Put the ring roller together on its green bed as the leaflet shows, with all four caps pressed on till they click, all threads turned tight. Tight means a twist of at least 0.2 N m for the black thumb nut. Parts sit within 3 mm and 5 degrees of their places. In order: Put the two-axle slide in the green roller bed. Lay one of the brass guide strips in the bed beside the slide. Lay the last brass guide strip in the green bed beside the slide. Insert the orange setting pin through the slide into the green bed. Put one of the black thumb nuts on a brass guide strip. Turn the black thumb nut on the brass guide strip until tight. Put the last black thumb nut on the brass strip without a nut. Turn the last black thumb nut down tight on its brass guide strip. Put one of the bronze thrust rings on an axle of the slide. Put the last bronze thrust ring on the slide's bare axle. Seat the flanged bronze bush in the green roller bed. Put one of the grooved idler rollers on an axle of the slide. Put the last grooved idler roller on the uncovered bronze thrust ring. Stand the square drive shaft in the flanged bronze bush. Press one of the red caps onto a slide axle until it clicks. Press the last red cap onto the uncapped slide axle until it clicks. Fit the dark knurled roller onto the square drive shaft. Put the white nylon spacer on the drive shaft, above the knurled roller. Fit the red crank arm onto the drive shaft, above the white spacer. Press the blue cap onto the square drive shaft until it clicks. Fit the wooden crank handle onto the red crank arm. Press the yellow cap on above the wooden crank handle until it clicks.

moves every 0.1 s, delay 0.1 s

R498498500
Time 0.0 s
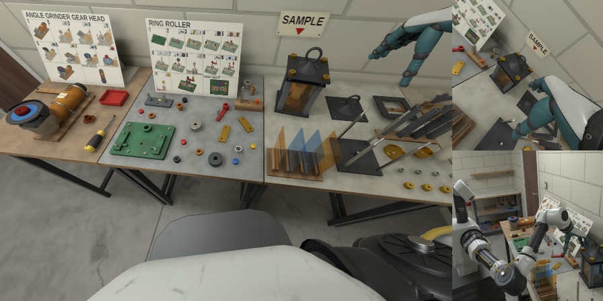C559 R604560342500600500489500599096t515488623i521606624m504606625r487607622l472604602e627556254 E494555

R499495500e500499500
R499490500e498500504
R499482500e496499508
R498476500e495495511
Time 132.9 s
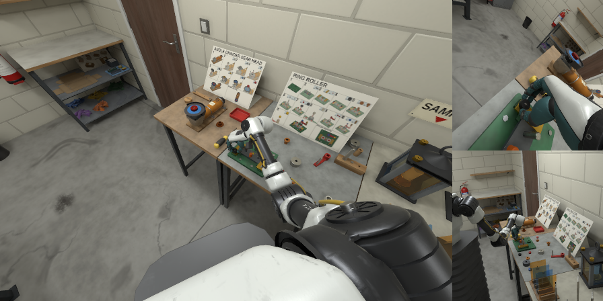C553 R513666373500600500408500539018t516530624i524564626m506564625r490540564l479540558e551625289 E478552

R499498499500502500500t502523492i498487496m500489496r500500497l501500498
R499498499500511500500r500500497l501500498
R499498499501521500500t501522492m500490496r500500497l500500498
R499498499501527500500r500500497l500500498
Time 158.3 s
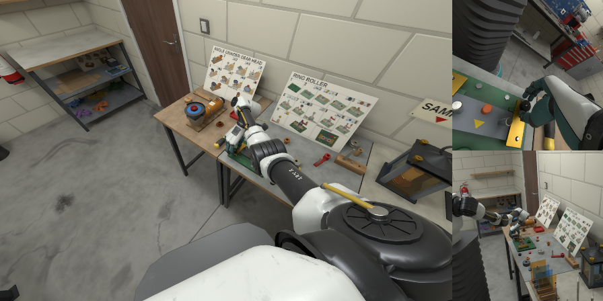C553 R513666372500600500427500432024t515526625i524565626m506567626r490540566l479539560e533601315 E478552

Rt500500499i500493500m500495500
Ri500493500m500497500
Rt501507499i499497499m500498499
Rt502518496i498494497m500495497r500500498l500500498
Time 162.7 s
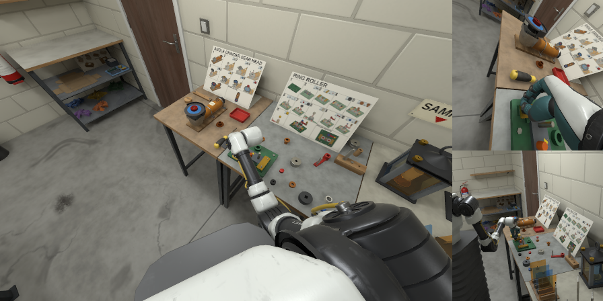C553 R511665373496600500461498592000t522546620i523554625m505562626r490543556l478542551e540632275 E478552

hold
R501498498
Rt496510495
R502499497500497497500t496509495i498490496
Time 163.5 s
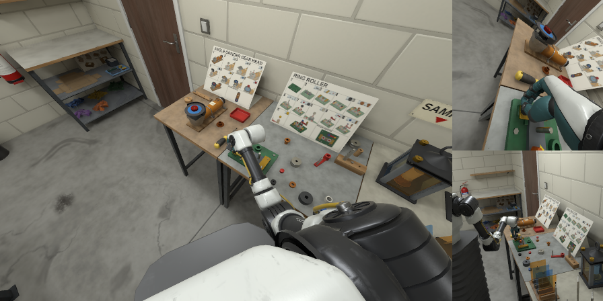C553 R512665373499600500432500573000t523548617i524560625m506561625r490542559l478540554e549630282 E478552

R507502499500445499500t490468507i500508500
R504505499499445499500t491472506r500500502l500500502
R503506499499447499500t492475505r500500502l500500501
R502505500499447500500t496487502i500499500r500500502l500500501
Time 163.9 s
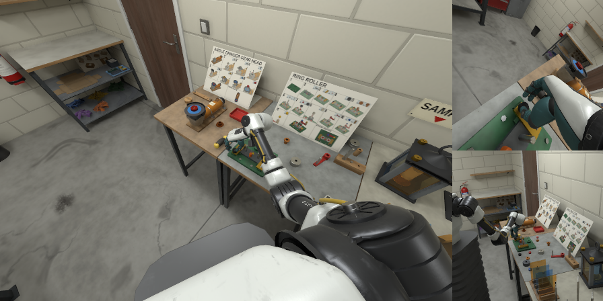C553 R513666373501600500400501500039t512516625i524571626m506569625r490541564l479539559e548620298 E478552

R500498499500450501500t502506500
R499497498500454500500t504511499r500499501
R498497498500464500500t503510499r500499501
R499497499500474500500t502507500i500499500
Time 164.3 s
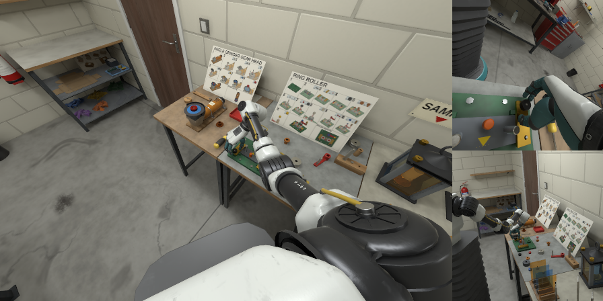C553 R513666373500600500416500446033t514521624i524570626m506569625r490540565l478539560e536606312 E478552

R500497499500485499500t501503500
Rt500501500
hold
hold
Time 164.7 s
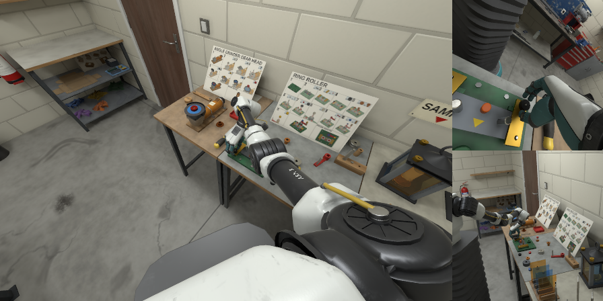C553 R513666373500600500427501432029t515525624i524569626m506569625r490540566l478539560e533600316 E478552

Rt500504500i500494499m500496500
hold
Rt500504500i500494500m500495500
Rt500499500i500496500m500495500
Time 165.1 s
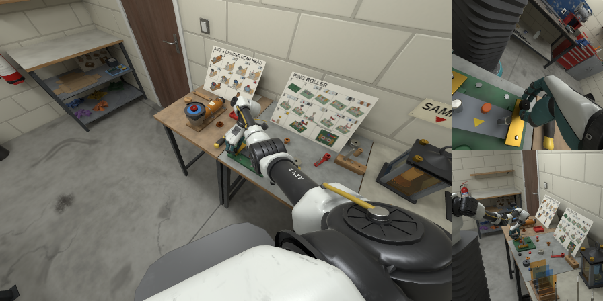C553 R513666373501600500427501432022t515528624i524564625m506565625r490540566l478539560e533600316 E478552

Ri500501500m500495500
Rt500503499i499498499m500499499
Rt501514497i499494498m500497498r500500498l500500498
Rt502519495i498490498m500493497r500500497l501500497
R500498498500504500500t502517495r500500497
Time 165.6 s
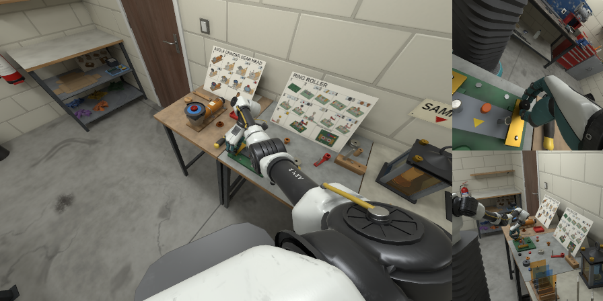C553 R513666373501600500427501432018t515529624i524562625m506563625r490540564l479539558e533600316 E478552

R500498497500511500500m499492497r500500497l501501497
R500498496500518500500t502517495i499490497m499491497r500500497
R499498497500523501500t503519494i499489496m499490496r500500497l501501498
R499498497500526501500t506522493i498489496m500489495r500500497l500500498
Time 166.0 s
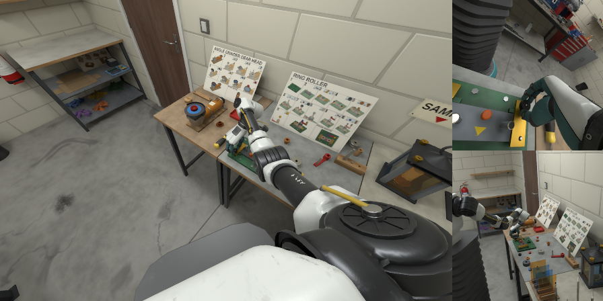C553 R513666372501600500414501449017t511529624i524560625m506563625r490540560l479540555e538608310 E478552

R499498498500528500500t508524492m500488495l500500498
R499498499500525500500r500501497l500500498
R499498500501519500500i498492497l500501498
R498498500501513500500
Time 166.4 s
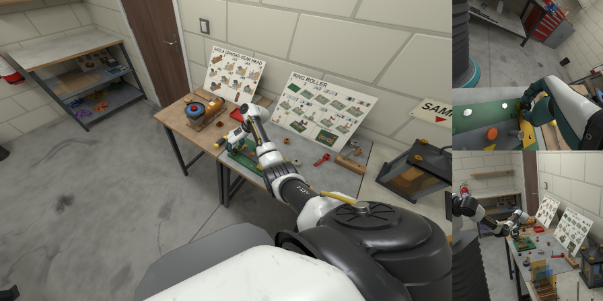C553 R513666373500600500402500479017t511529624i524559625m507564625r490541557l479540552e545616303 E478552

R498498500501511500500
R499498500500511500500t511524492m499487494r499502499l500501499
R499498500500511500500
R499498500500510500500
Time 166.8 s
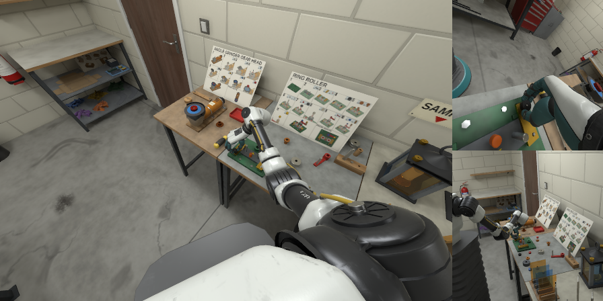C553 R513666373500600500400500494017t510529624i524559625m507564625r490542556l478542551e547619299 E478552

R499498500501510500500
R499498500501511500500t513524492
R499498499501511500500
R499498500500511500500t515524491
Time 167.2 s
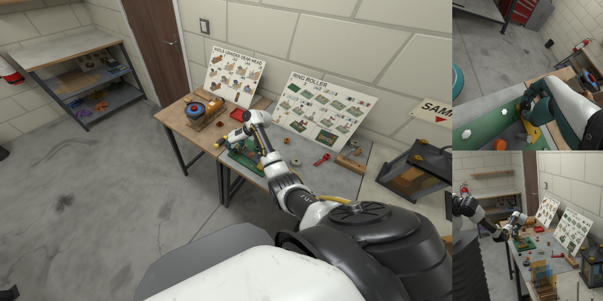C553 R513666372500600500400500509016t516530624i524558624m507564625r490543556l478542551e549621296 E478552

R499498501500510500500t509523491
R500498502501511500500t502520493m499486494
R501497502501511499500t493515495i499493498m499488496
R502497503501511499500
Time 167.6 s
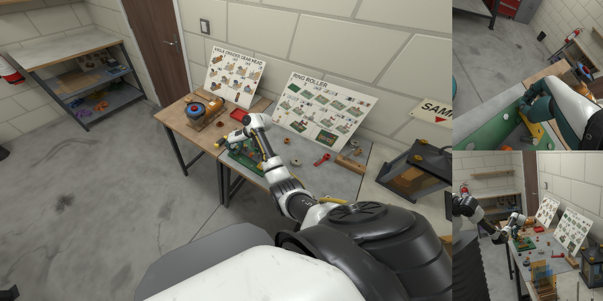C552 R512666372500600500402500522000t525547619i523554623m506561625r490543556l478542551e551624293 E478552

R503498502501510499500i499493498m499488496
R504498502501510499500t493509497i499492497m500487495
R504499502501510499500
R504499503501514499500i498491497m499486494
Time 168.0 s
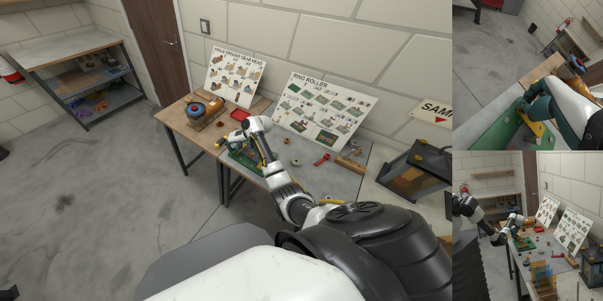C552 R512666372499600500406499535000t525546620i524555624m507561626r490543556l478542551e551625290 E478552

R504500502500522499500t493510496i498490496
R505500502500528498500i498489496m498485494
R505500502501531498500t493510496m499485493
R505500501501532498500
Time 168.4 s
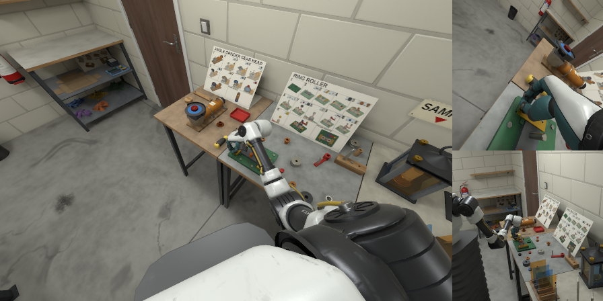C552 R512665373499600500423499564000t525546620i524555625m507562627r490543556l478542551e549629283 E478552

R505501501500532498500i497489496m499484493
R506501500500530498500
R507501500500525498500t493511495i498488495
R508502499500517498500
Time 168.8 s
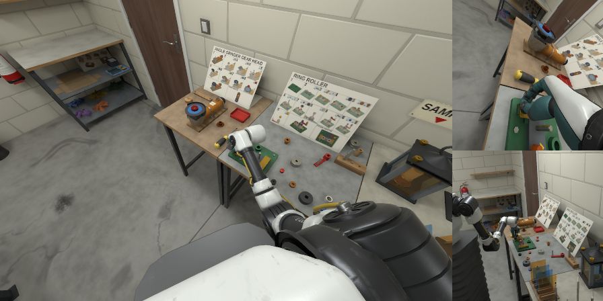C553 R512665373498600500454499589000t524547620i523555625m507562627r490543556l478542551e543632276 E478552

R508502499500509497500
hold
hold
Rt493511495
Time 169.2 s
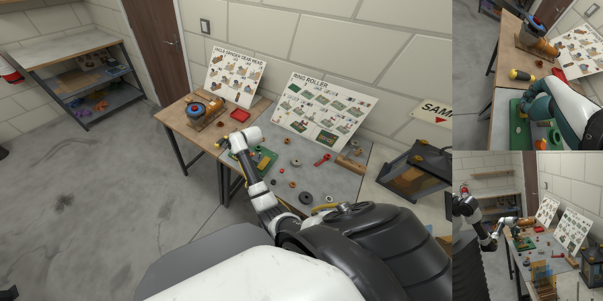C553 R512665373499600501461499592000t525547620i524555625m507562627r490543556l478542551e541632275 E478552

R500498499500500500500
hold
hold
R503499497
Rm499486493
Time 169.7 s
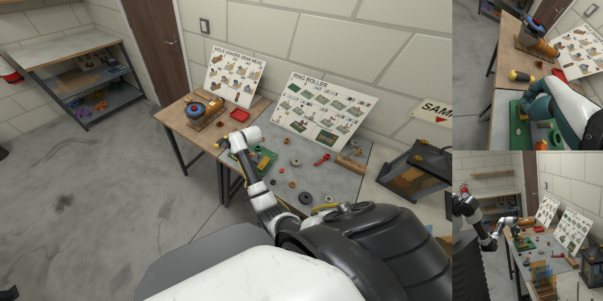C553 R511665373497600501461498592000t524547620i524555625m507559626r490543556l478542551e540632275 E478552

R499498498500500500500
hold
hold
Rt495510495i497489496
hold
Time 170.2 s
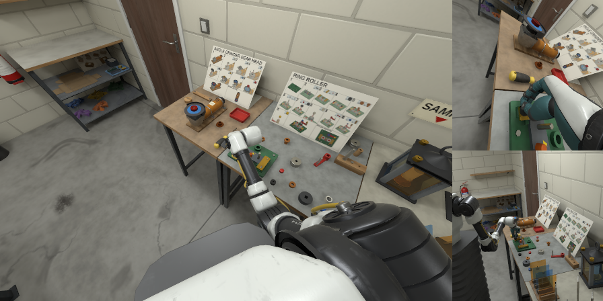C553 R510664374496600501461497592000t522547620i524555625m507557625r490543556l478542551e539632275 E478552

R502500496t495507495i497491496m498490494l500500501
R507504494499500497500t495496499i499499498m499499498r500499502l500500502
R510506494498493495500t494482503i501510501m500509501r500498506l501498507
R509506494498473496500t495476504i501516501m500512501r500498509l501498504
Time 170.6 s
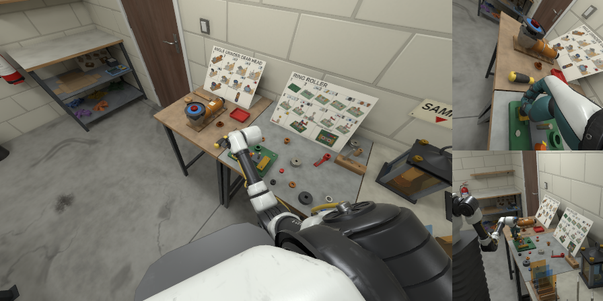C553 R512664374498600502461497592000t518545619i523556625m506558624r490542557l478541552e541632275 E478552

R506506496498455497500t497479504m500511501l501498505
R504506497499447498500t497478505i500506500m500507501r500500504
R502506497499446499500t497480505m500502500
R501507498499445499500t496481505i500499500l500500502
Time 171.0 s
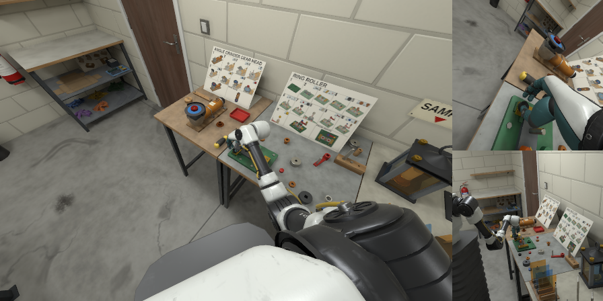C552 R513665373501600501417501556029t516526623i524571626m507570625r490540566l479539558e550627287 E478552

R499499500499446500500t499500501m500499500l500500501
R499498499499447500500t500506499
R500497498499448501500t501507499
R500497497499451501500t501504499i500499499
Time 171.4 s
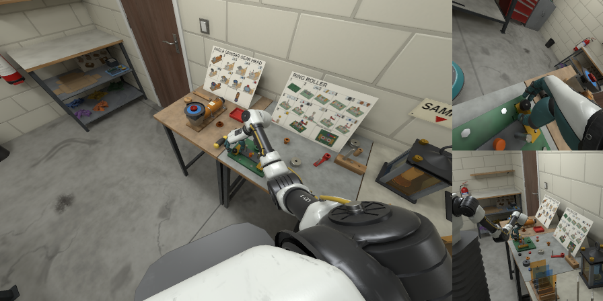C553 R513666373501600500401501486033t514522625i524570626m507569625r490540566l478539559e544616303 E478552

R500497498500456500500
R500498499500467500500
R500497500500477500500
R500497499
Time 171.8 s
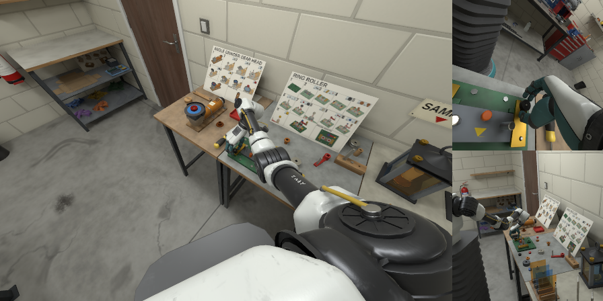C553 R513666373500600500423500437030t515524624i524569625m507569625r490540566l478539559e534602315 E478552

R500497498500496499500
hold
hold
Rt500501500i500499500m500498500
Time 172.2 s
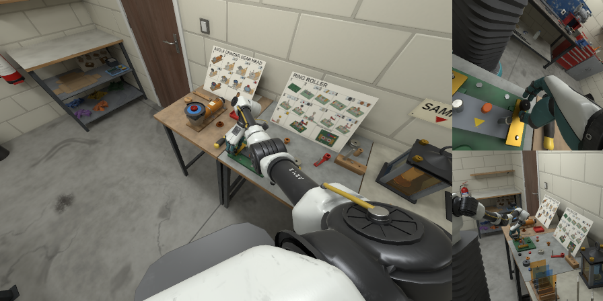C553 R514666373500600500427500432029t515524624i524569625m506569625r490540566l478539559e533600316 E478552

Rt500503500i500496500m500495500
Rm500495500
Rt500503500i500496500m500495500
Rt500503501i500496501m500499500
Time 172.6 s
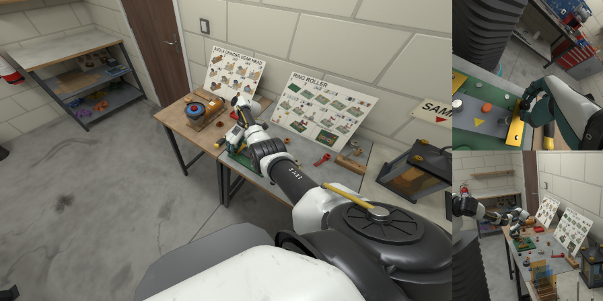C553 R513666373500600500427500432022t515527624i524565625m507564626r490540566l478539559e533600316 E478552

Rt500503500i500496500
Rt500499500i500494500
Rt500506499i499496499m500495499
Rt501516496i498493498m499491497r500500497l501501498
Rt502523493i498490496m499488495
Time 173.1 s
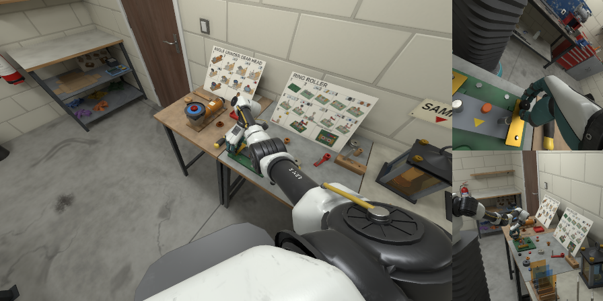C553 R514666373500600500427500432019t515529624i524562626m506563626r490540565l479539559e533600316 E478552

Rt503523492i498489496r500500497l501500497
R499499498500506500500t503524492i498487496m500487495r500500497l501500498
R499498497500514500500l500500498
R499498496500520500500r500500497l500500498
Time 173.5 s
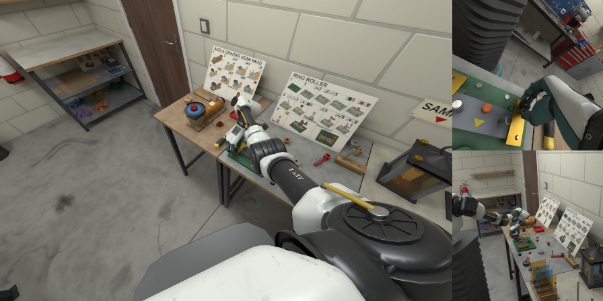C553 R514666373501600500421500438017t513530624i524560626m507563626r490540562l479540556e535604314 E478552

R499498497500524500500t505525491m499487494l500500498
R499499498500527500500i498489496r500501497l500501498
R498498499501528501500
R498498500501529501500t508525491i498491496m499485494r500501498l500501498
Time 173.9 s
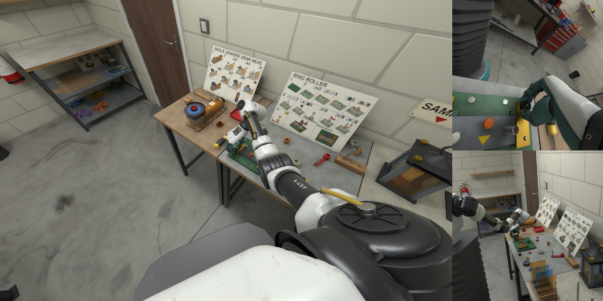C553 R513666372501600500405501469016t511530624i525558625m507564626r490541558l478540553e543614305 E478552

R498498500501530500500
R498498501501531500500t511525491i497493497m498484493r500501498l500501498
R498498501501531500500
R498498501500525500500
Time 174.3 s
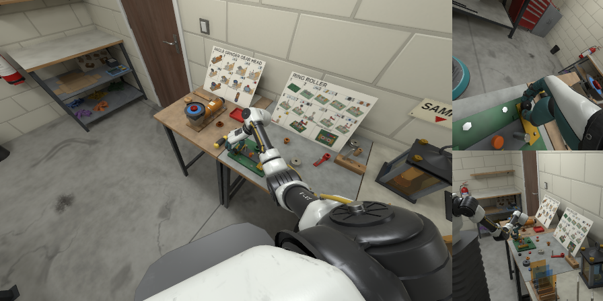C553 R513666372500600500400500504016t509530624i524558625m507564626r490542557l478541551e549622296 E478552

R499498501501518500500
R499498502501513500500
R500498503501511500500t501521492m499482492r500501500
R502498504501510499500t495513496i499495499m499482492
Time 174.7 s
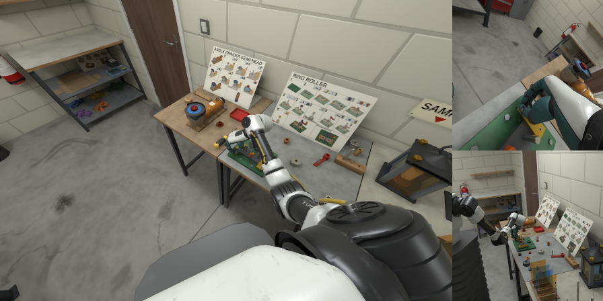C552 R512666372499600499404500528000t524543621i522553623m506562625r490542556l478542551e551625291 E478552

R504498503501511499500t494507497i499494498m500488495
R505498503501517499500t494507497i499492497m500488495
R506498503501524499500t494508497i499491497m500487495
R506498503501529498500
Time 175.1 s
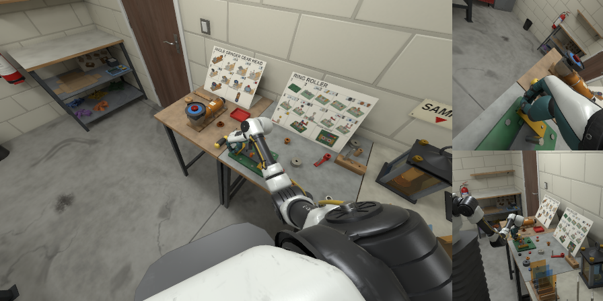C552 R512666372499600499411499545000t524547619i522555624m506561626r490543556l478542551e551627286 E478552

R506499502501531498500t494509496i499490496
R505499502501532498500t494510496i499489496m500484493
R505500501500532498500
R506500501500528498500
